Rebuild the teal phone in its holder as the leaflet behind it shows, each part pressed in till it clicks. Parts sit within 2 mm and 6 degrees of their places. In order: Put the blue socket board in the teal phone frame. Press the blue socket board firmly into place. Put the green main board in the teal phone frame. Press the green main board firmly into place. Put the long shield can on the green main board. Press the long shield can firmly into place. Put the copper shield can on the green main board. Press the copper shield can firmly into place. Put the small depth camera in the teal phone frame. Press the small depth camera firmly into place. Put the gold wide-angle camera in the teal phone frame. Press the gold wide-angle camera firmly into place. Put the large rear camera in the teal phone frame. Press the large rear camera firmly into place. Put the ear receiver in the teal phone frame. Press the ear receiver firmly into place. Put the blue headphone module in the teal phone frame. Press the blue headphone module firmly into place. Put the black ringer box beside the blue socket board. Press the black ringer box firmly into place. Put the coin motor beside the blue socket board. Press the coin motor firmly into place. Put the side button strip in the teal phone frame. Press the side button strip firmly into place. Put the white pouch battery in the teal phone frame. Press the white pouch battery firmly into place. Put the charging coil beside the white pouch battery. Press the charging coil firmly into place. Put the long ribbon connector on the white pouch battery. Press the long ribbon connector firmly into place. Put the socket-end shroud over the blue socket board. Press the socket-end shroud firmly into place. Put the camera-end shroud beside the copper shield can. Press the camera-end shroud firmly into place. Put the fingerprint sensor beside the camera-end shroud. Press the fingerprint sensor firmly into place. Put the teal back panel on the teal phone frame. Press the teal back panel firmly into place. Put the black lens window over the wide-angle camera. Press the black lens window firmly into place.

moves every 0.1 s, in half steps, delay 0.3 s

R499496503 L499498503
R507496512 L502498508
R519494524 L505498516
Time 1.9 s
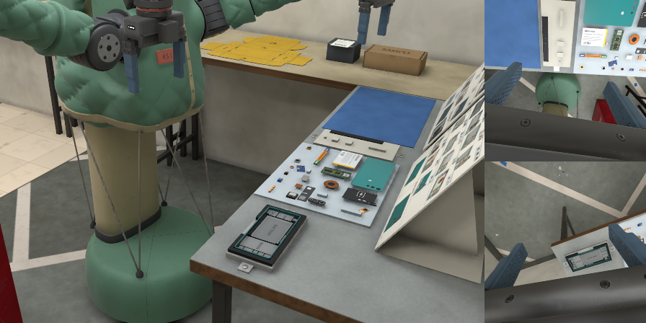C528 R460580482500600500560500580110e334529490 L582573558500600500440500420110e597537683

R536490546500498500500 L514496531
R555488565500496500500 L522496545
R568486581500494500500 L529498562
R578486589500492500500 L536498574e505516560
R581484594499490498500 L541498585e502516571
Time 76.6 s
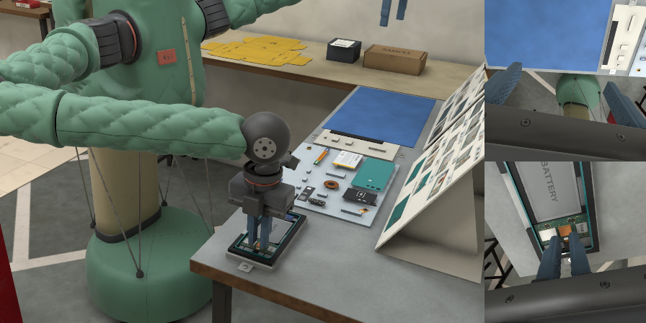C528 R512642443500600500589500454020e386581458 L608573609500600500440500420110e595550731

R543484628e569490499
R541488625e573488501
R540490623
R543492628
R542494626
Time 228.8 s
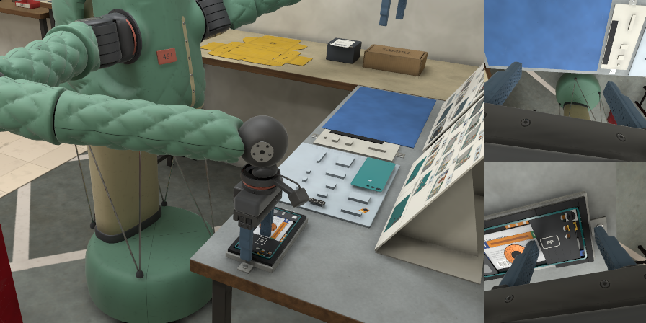C528 R510645441500600500454500411075e385579458 L608573610500600500440500420110e595550731

R495496496
R496496498
hold
R498494501
hold
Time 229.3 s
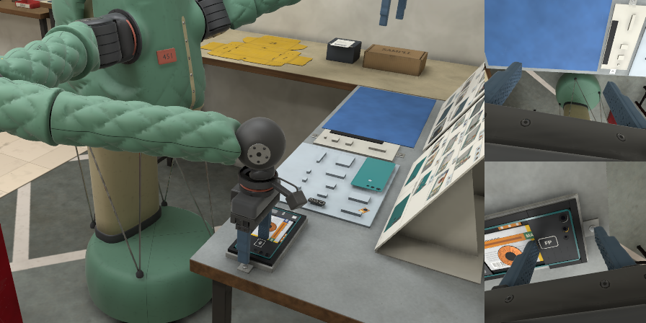C528 R509645439500600500454500411075e384579458 L608573610500600500440500420110e595550732

R500492500
hold
R499494503
hold
hold
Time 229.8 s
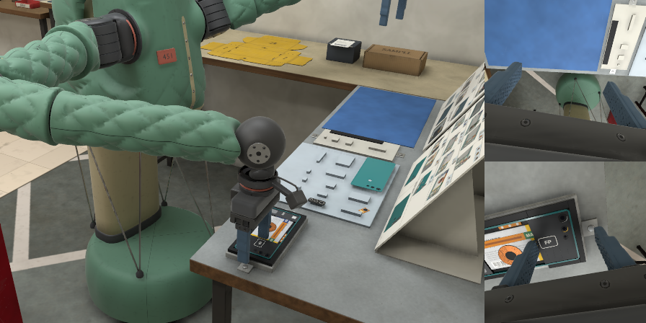C528 R509644438500600500454500411075e384579458 L608573610500600500440500420110e595550732

hold
R500496504
hold
R500496504
R501496506
R502496508
R501492506
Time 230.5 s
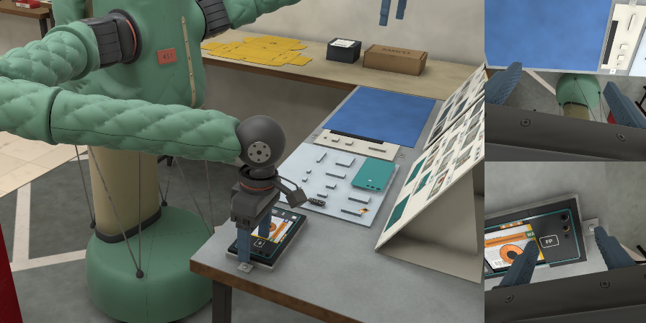C528 R509644439500600500454500411075e384579458 L608573610500600500440500420110e595550731

R499486503
hold
hold
hold
R498502501
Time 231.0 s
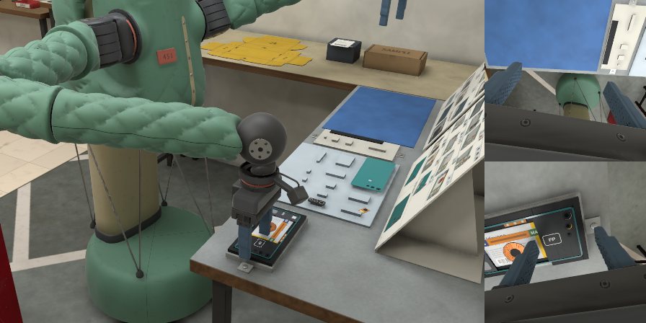C528 R509642439500600500454500411075e384579458 L608573610500600500440500420110e595550731

R498506501
R498508501
R500506500
R499502498
R496498498
R496498498
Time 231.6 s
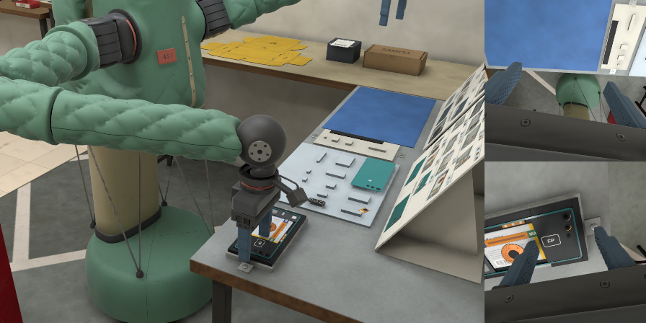C528 R509644439500600500454500411075e384580458 L608573610500600500440500420110e595550732

R496498498
R496496498500500500500
hold
hold
hold
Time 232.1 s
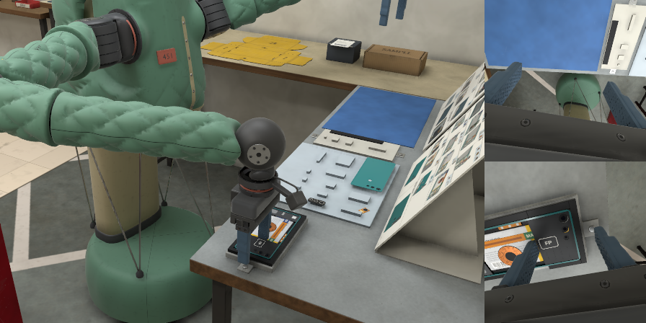C528 R509645438500600500454500411075e384580458 L608573610500600500440500420110e595550732

hold
R497496499
R497494499
R497492499
hold
R500494500
hold
R499494503
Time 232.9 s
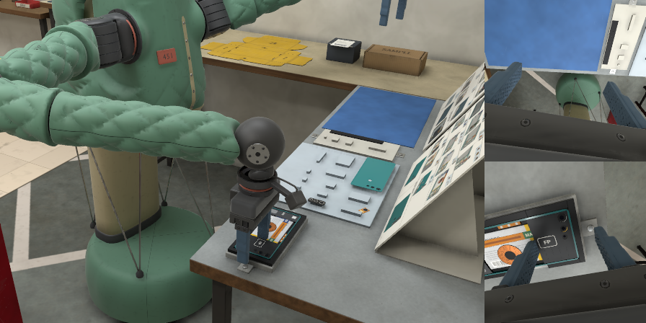C528 R508644438500600500454500411075e383580458 L608573610500600500440500420110e595550731

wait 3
R500496504
R501496506
R502498508
R501500506
R500500504
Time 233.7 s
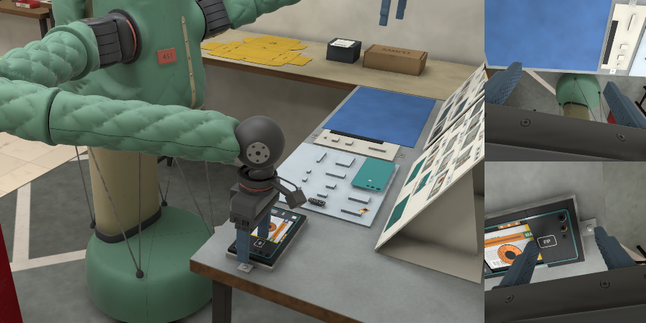C528 R509644438500600500454500411075e383580458 L608573610500600500440500420110e595550732

R499500503
R499502503
hold
R498500501
R497500499
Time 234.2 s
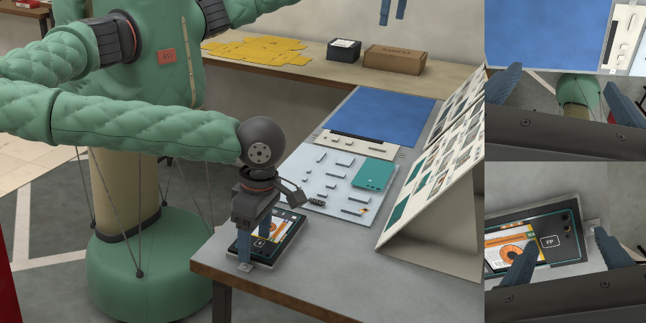C528 R509644439500600500454500411075e384580458 L608573610500600500440500420110e595550732

R496500498
R497498495
hold
hold
hold
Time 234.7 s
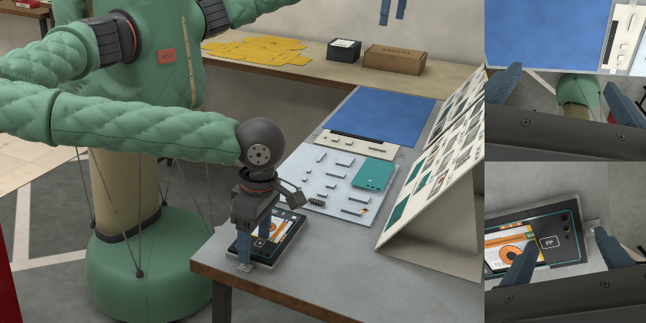C528 R509645439500600500454500411075e384580458 L608573610500600500440500420110e595550732

hold
hold
R497496499
hold
R497494499
hold
R497494499
hold
R498496501
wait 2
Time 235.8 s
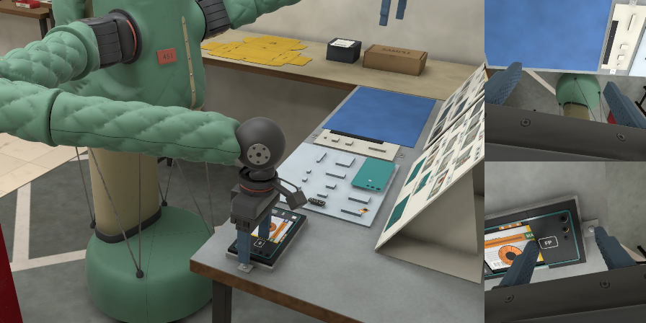C528 R509644438500600500454500411075e384580458 L608573610500600500440500420110e595550731

R499492503
R499490503499500498500
R496488505496498493500
R492488507494498485500e479496503
R489490509491498480500e464502505
R488490512489498477500
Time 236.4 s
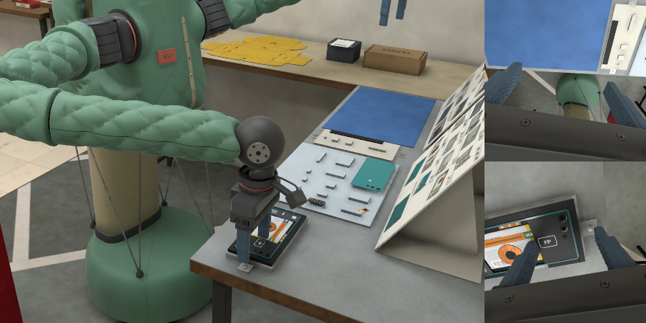C528 R509644438500600500454500411075e383580458 L608573610500600500440500420110e595550731

R488496512488498475500
R490498511488498475500
R491500508490498478500
R492500507493498483500
R494500506496498489500
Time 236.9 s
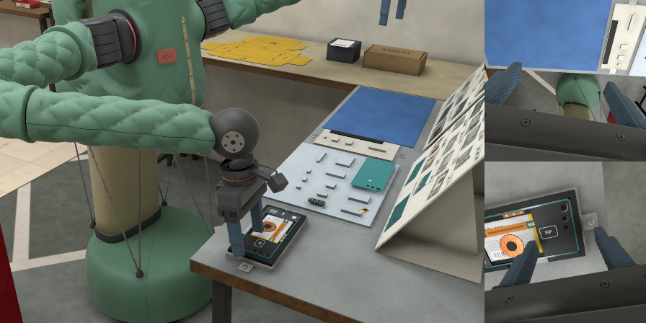C528 R506642440518598491456500410075e371581460 L608573610500600500440500420110e595550732

hold
R499498503499500498500
hold
hold
hold
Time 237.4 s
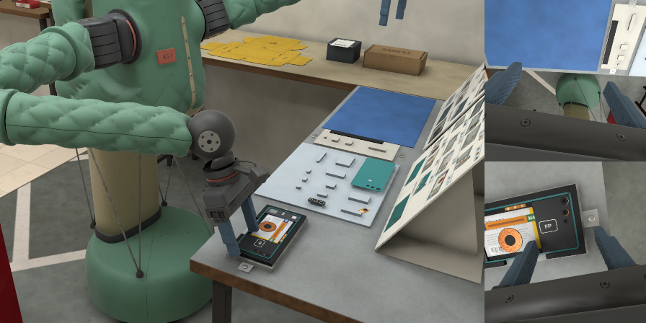C528 R505643441531594486457500410075e362584462 L608573610500600500440500420110e595550731

R501494502502500503500
R503492501503500510500
R509494499507502517500
R511496498510502522500
R513498495512502525500
R511500496512502525500
